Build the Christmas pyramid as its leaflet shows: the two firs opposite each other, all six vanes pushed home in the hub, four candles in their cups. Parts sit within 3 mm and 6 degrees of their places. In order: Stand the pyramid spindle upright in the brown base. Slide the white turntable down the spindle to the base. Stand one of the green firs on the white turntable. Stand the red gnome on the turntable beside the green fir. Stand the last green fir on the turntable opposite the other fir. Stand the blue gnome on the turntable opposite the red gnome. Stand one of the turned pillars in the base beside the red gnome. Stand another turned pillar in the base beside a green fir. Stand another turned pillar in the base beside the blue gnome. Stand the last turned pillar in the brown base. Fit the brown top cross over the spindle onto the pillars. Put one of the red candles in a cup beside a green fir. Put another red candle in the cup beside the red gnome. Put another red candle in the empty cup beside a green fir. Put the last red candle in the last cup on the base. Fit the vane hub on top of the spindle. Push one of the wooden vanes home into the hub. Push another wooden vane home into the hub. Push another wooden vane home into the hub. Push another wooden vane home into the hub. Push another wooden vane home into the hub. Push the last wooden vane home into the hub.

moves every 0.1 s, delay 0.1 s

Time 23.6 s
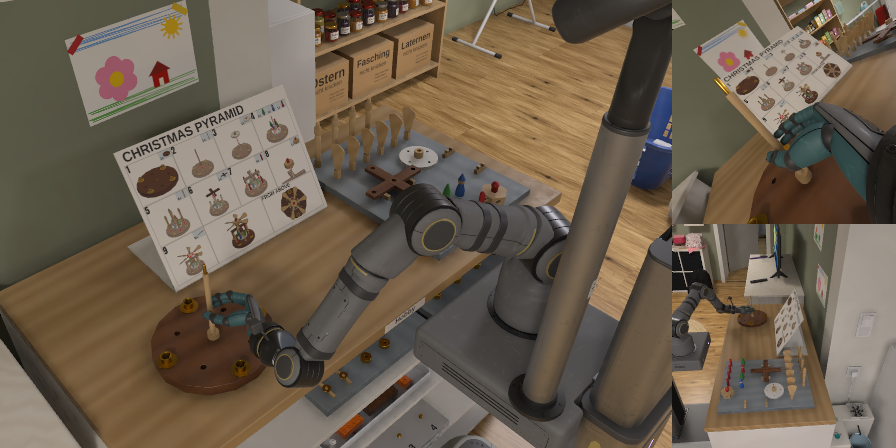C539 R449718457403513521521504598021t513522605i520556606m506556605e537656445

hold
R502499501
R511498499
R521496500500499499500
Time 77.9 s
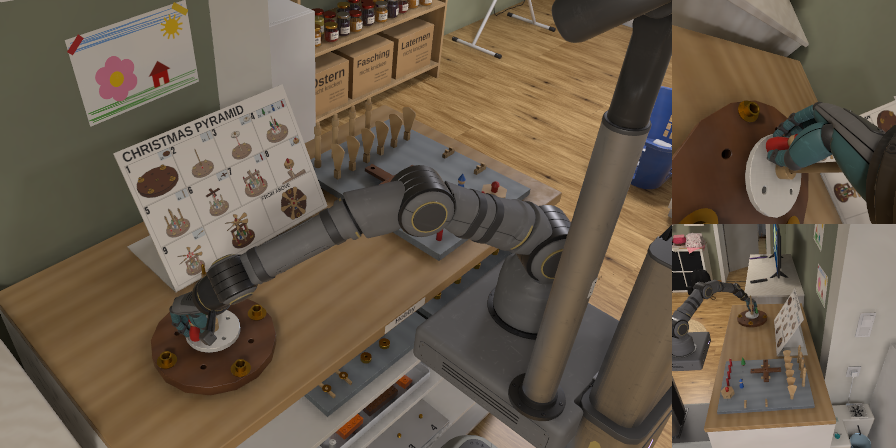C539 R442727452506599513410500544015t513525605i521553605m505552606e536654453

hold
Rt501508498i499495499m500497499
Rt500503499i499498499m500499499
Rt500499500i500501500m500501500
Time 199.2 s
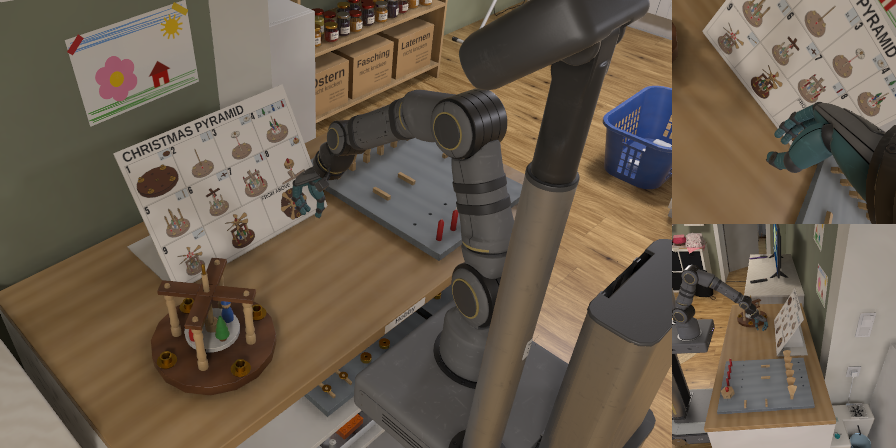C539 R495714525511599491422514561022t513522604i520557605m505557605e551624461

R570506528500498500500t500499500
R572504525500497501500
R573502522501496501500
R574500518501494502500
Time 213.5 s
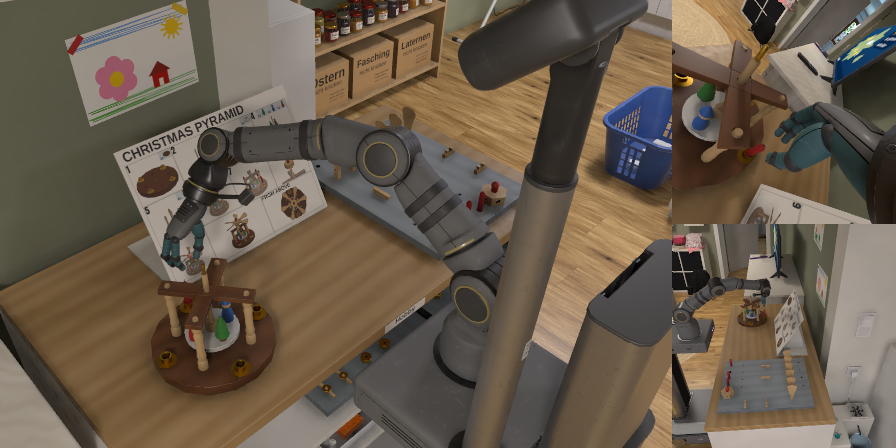C539 R438706480499600500430499429024t512521605i520558606m505558606e526645473

R562489541499508497500
R565499542500509497500
R566507542500509497500
R566512541500510496500
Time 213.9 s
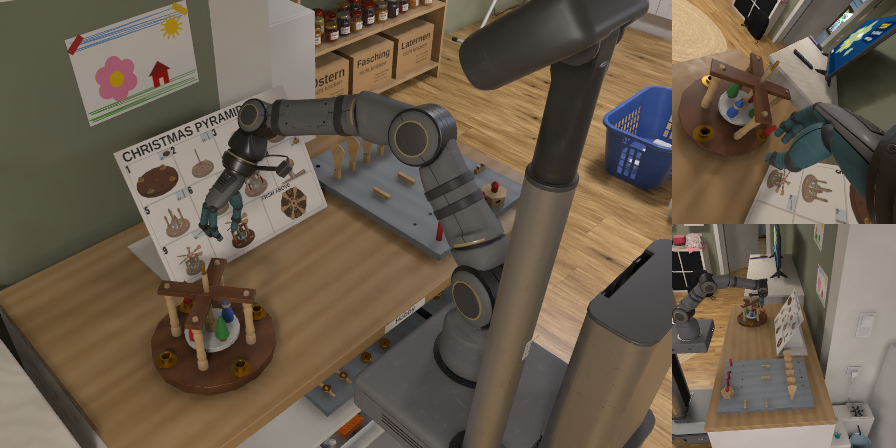C539 R456700491502600499424501435024t512521605i520558606m505558606e539636473

R567515539499511496500
R568516537499512496500
R569516534499514497500
R570515531500515497500
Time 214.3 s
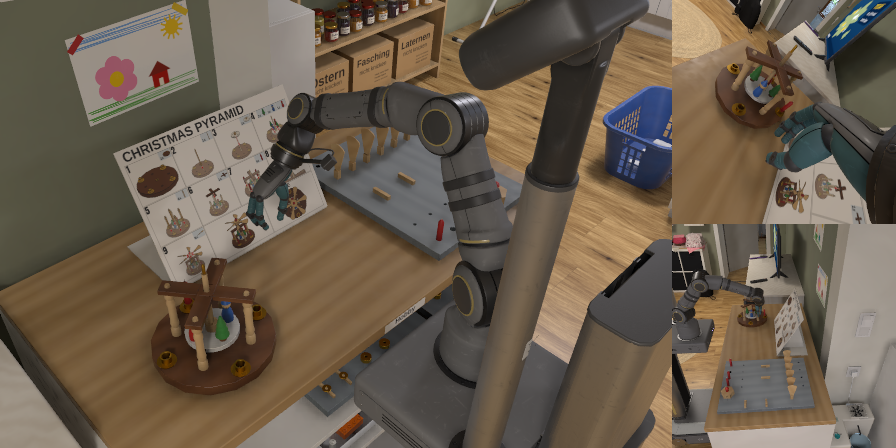C539 R476704504505600498417503444024t512521605i520558606m505558606e549631473

R572513528500517498500
R573512526501518498500
R574510524501519498500
R575509522501518499500
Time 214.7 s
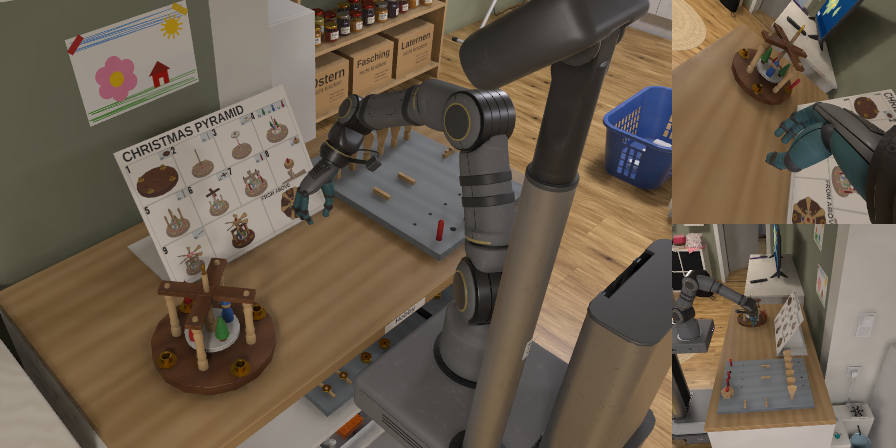C539 R498708513507600497409505459024t512521605i520558606m505558606e558627469

R575507521501517500500
R576505520501517500500
R576504520501516501500
R576504520501516501500
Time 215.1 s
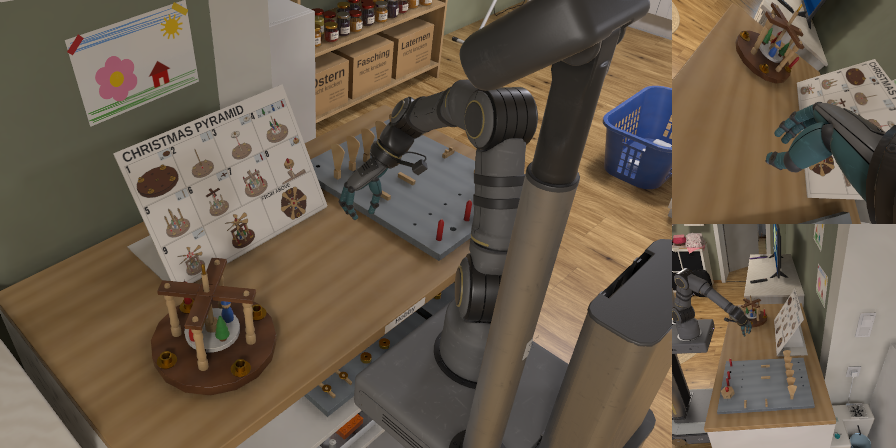C539 R521711520506600497403505477024t512521605i520558606m505558606e564625465

R576506520501515502500
R574508520502515502500
R568513519502515502500
R560517517502514502500
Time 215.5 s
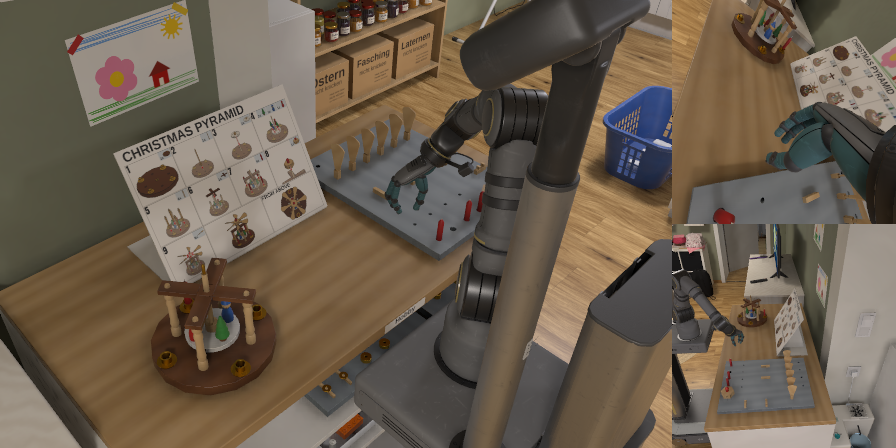C539 R545712526503600498400503494024t512521605i520558606m505558606e570625464

R544520512502512502500
R529520508501509502500
R515516504501506501500
hold
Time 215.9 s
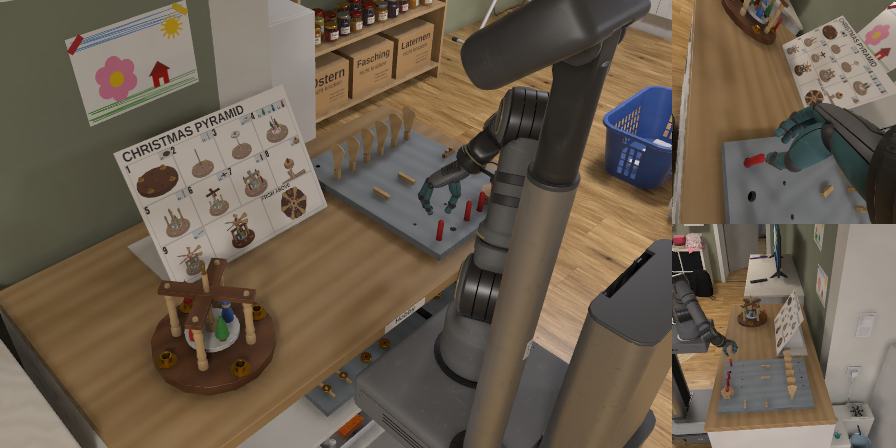C539 R560718530501600499400501507024t512521605i520558606m505558606e575627468

hold
hold
hold
hold
hold
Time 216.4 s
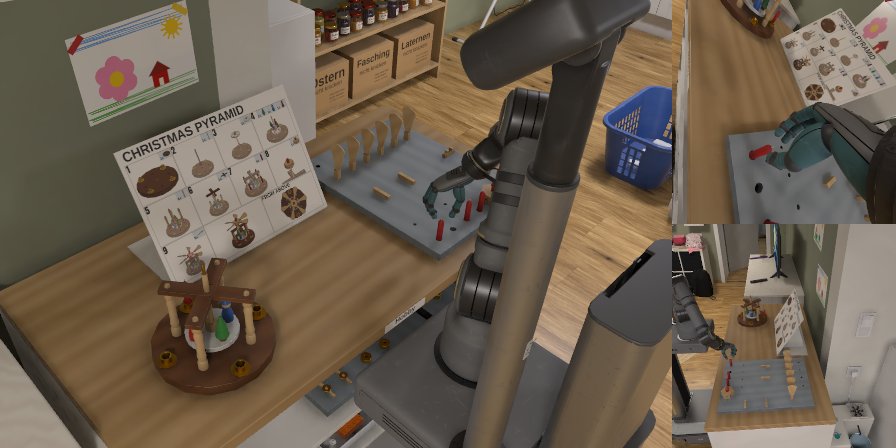C539 R562720530500600500401500510024t512521605i520558606m505558606e576628469

hold
R498500500
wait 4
R500510501
R500520501
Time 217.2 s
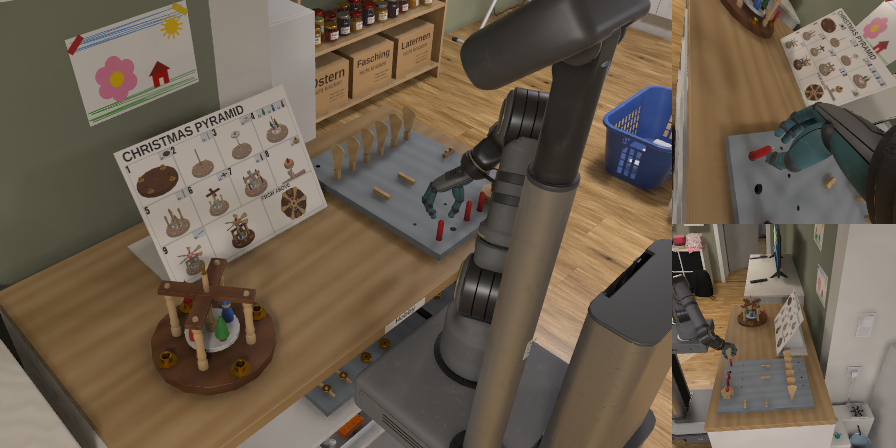C539 R562720530500600500401500510024t512521605i520558606m505558606e576627469

R500527501
R500527501
R499519501
R499511500
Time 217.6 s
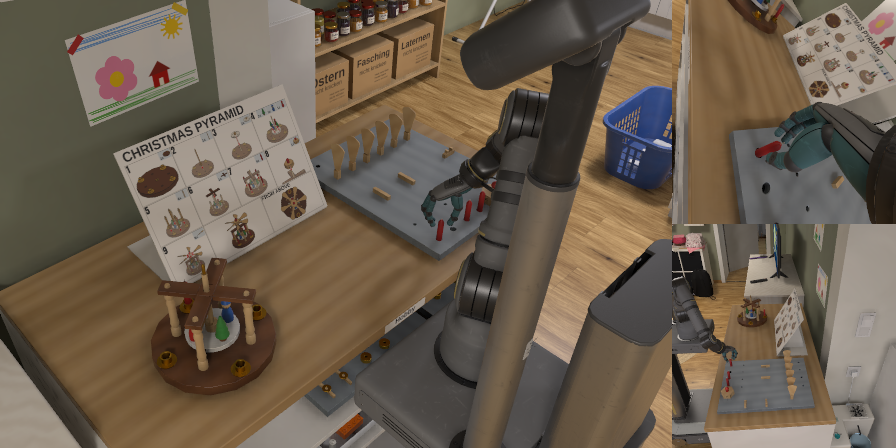C539 R562727531500600500401500510024t512521605i520558606m505558606e578630472

hold
Rt500504500i500496500m500496500
Rt500507500i500494500m500494500
Ri500494500
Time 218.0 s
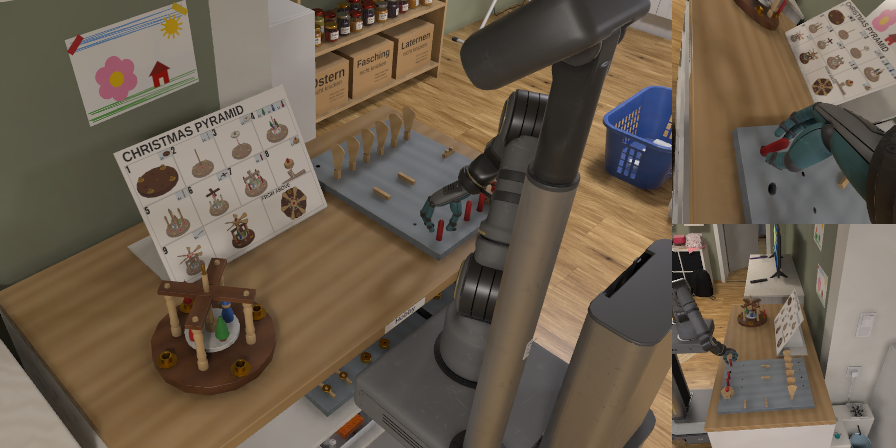C539 R562730531500600500401500510023t513522605i520557606m505558606e578631473

Rt500506500i500494500m500494500
Rt500505500i500494500m500494500
Rt500505500i500494500m500494500
Rt500501499i500493499m500494499
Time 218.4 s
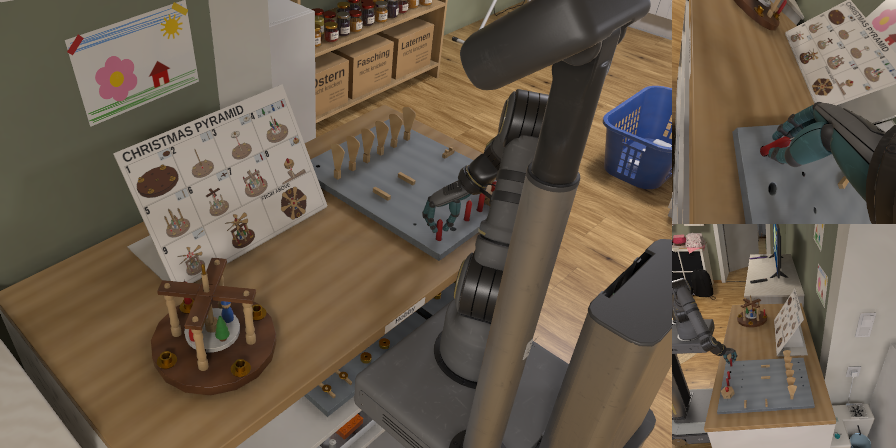C539 R562730530500600500401500510009t513529605i520550606m505550606e578631473

Rt500505498i499497498m500498498
Rt501510497i499497498m500497498
Rt502515495i498497498m500497498
R500499500m500496498
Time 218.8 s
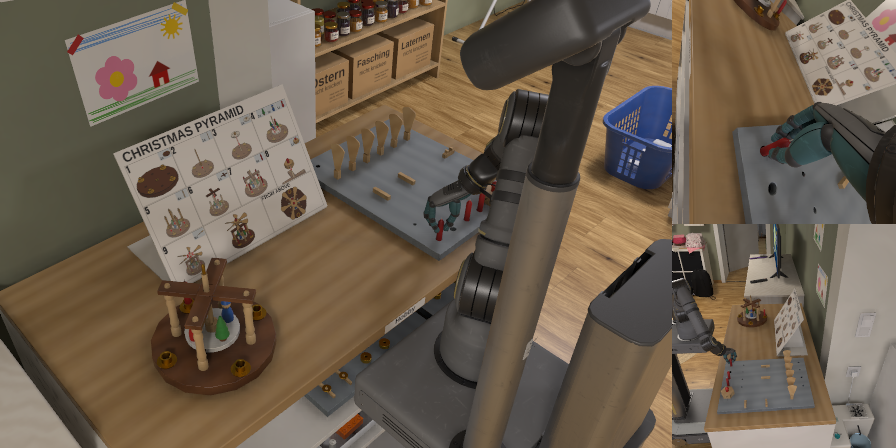C539 R562730530500600500401500510006t512529605i520547605m505548605e578631473

R500494501t502512496i499494498
R500487501m500495497
R500483501t501510497i499493498
R499482500
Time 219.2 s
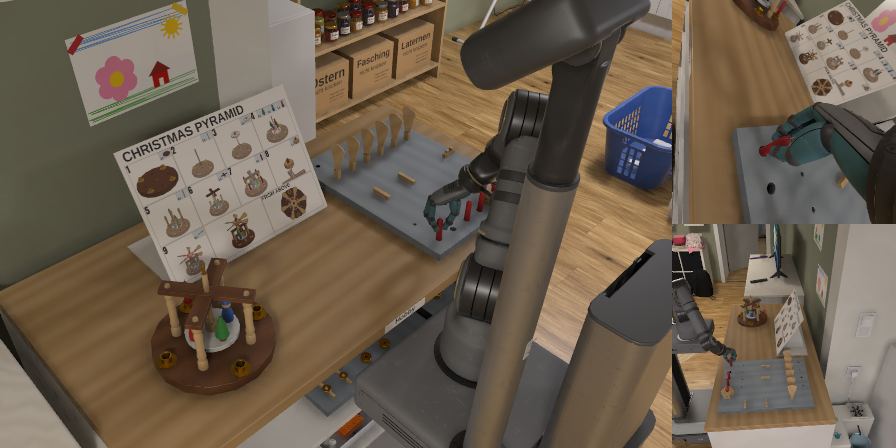C539 R562728531500600500401500510005t513531604i521548605m505549605e578630473

R500486500
hold
hold
hold
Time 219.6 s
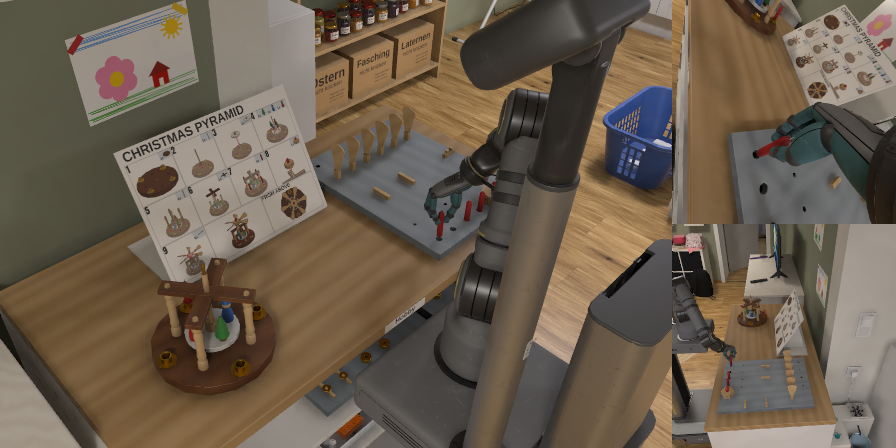C539 R562724530500600500401500510005t512531605i521548606m506548605e577629470

hold
R493491500499502499500
R485483500498504498500t502512496
R468477499496506497500
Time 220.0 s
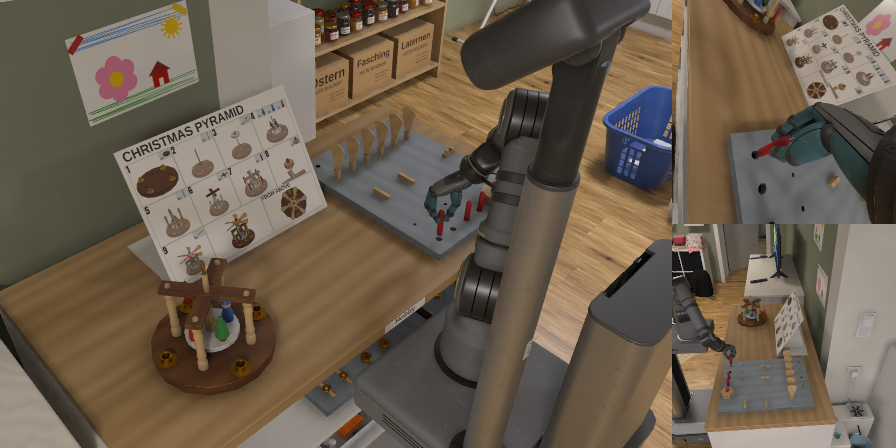C539 R561722531501600500401501511005t512531605i521548606m506548605e577628470

R452477498495508496500
R438480496494509495500
R430484494495510495500
R427487493495510495500
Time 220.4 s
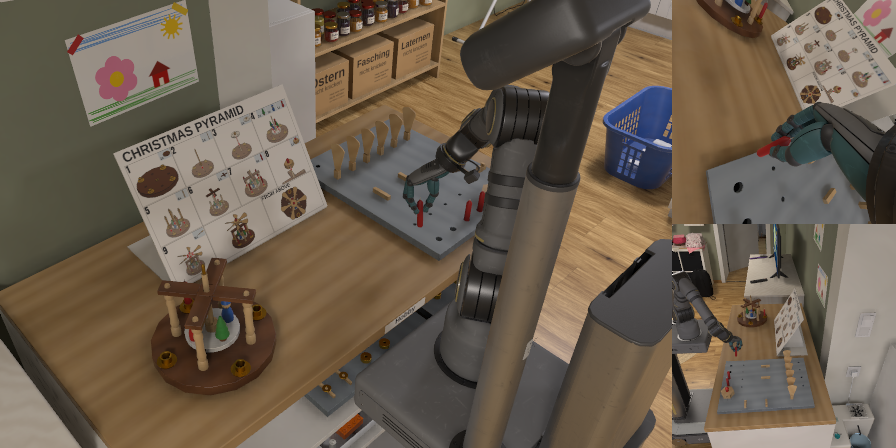C539 R547716530505600494402506519005t512531604i521548606m506549605e571625466

R425489491496510495500
R425490488496509496500
R425490486496509496500
R426490484496509496500
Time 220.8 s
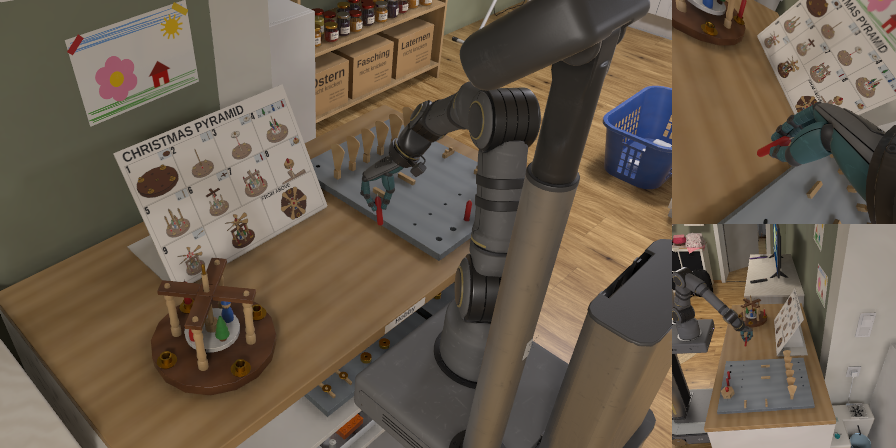C539 R524712527510599489405513529005t512531604i521548606m506549605e564624463

R427490482497509496500
R428488479498509496500
R429486476498509496500
R431484472498509496500
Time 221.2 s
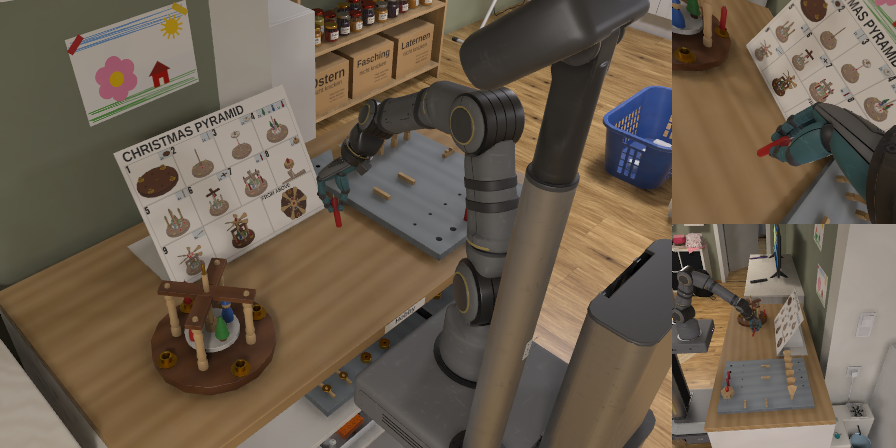C539 R502709521513598484409519537005t512531604i521548606m506549605e558624462

R433482470499509497500
R435480467499510497500
R438478464500510497500
R440477461500510497500
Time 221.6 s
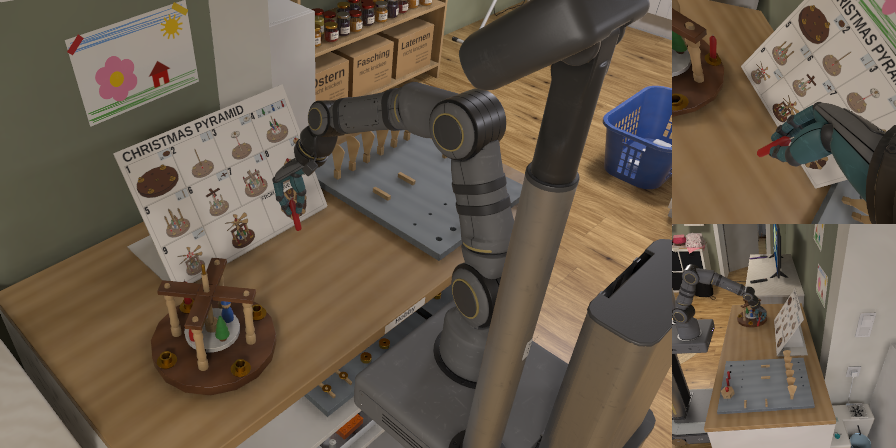C539 R481703512516597481414523545005t512531604i521548606m506549605e551624460

R442476458501510497500
R444476456501510497500
R446475454502510497500t503512496m499495498
R448476452502511497500
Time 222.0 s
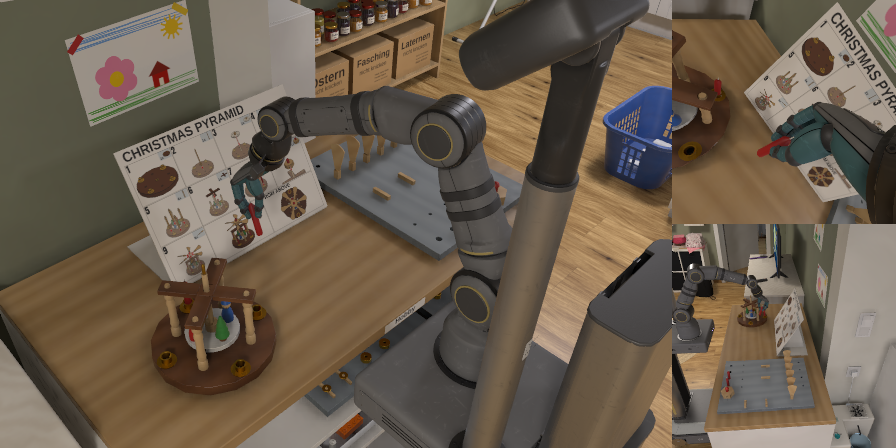C539 R463696499518596480420526554005t512531604i521548606m506549605e544625457

R450476450503512498500
R452477447503513498500
R454479444504515499500
R457482442505517499500
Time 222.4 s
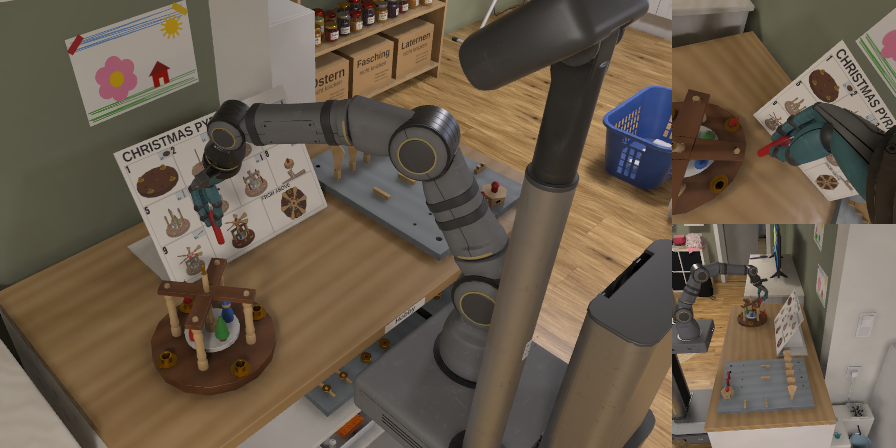C539 R448689483518596481428526564004t513531604i521548606m505548605e535628453

R460487439506519501500
R464496436508523502500
R469507435510527504500i498493497m500497499
R476523437511531505500
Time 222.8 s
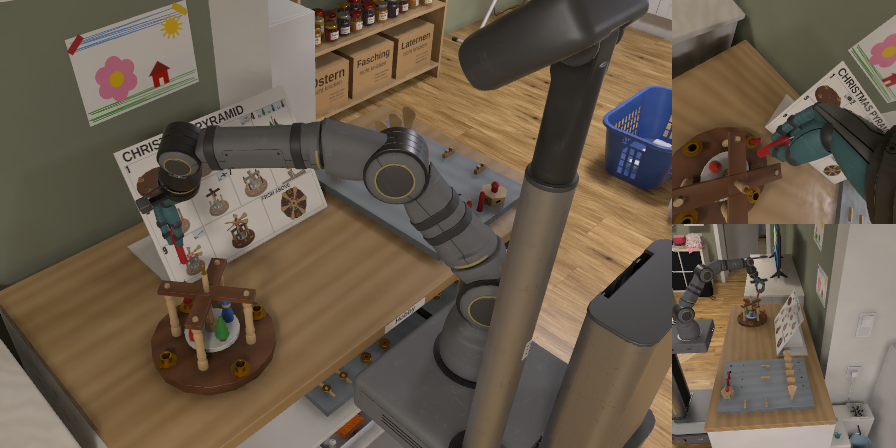C539 R435686464515598484443522579004t513531604i521548606m505548605e525633446

R484537443512533507500
R492551453513533508500
R497559464512531508500
R500561477510526507500
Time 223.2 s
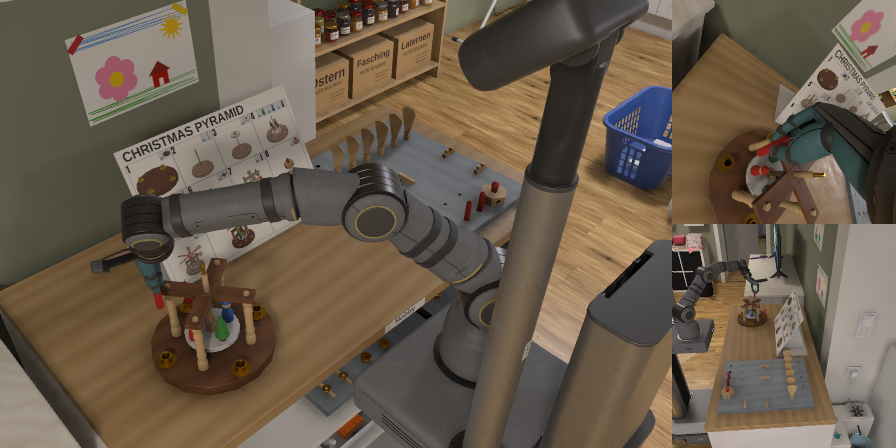C539 R429697447504600493473508596004t513531604i521548605m505548605e516640434

R501558487508520505500
R502548494505513503500
R502536498503507502500t502509497
R501522500t502508497i498494498m501498499
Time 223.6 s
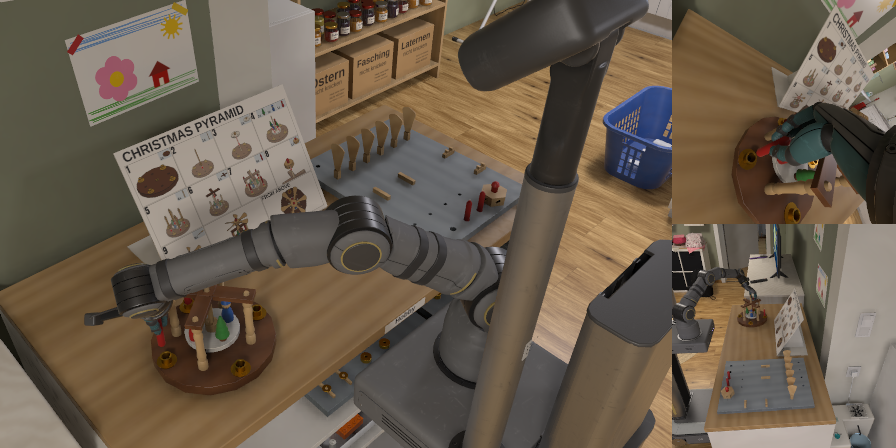C539 R429715443499600501494498600004t513531604i521548605m505548605e510649427

hold
hold
hold
hold
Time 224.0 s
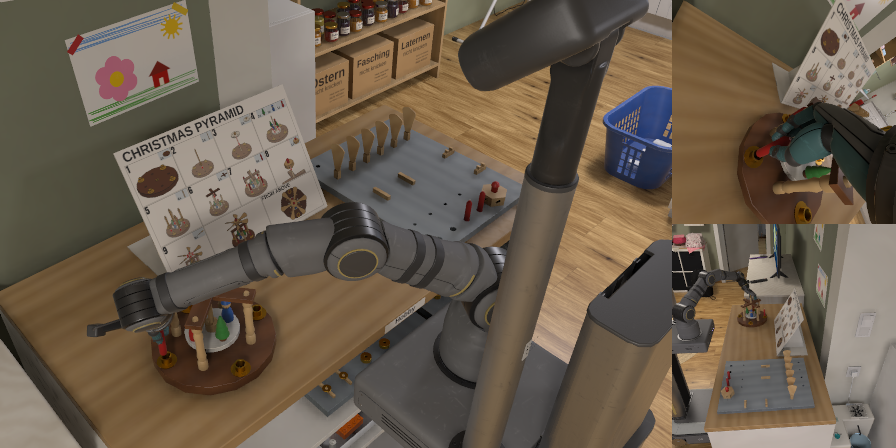C539 R429719443498600502495498600005t513531604i520549606m506549605e509651426

hold
hold
hold
R502499501
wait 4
